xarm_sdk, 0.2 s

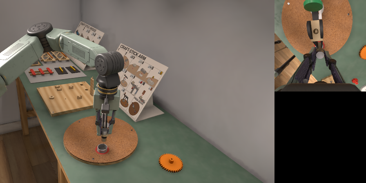R 542 -237 94, 1 -1 -100, 66 -75 1, 25. Base. Camera 82 -665 560, 74 51 -44, 61 -78 13
arm.set_servo_cartesian([542.5, -237.1, 94.3, 179.6, -0.1, 41.3])
arm.set_gripper_position(178)
base.move(0.0, 0.0, 0.0)

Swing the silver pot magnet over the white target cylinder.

arm.set_servo_cartesian([540.3, -235.2, 94.3, 179.6, 0.0, 40.3])
arm.set_gripper_position(123)
base.move(-0.1, 0.0, 0.0)
